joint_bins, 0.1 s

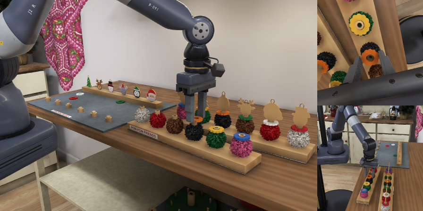R joints 61 47 74 0 60 -132, 311 -453 98, 0 1 -100, -94 33 1, 38. Torso joints 518. Base. Camera -386 -686 348, 86 42 -29, 43 -90 -3

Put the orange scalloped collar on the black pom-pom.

127 128 130 128 127 129 77 128 128 128 128
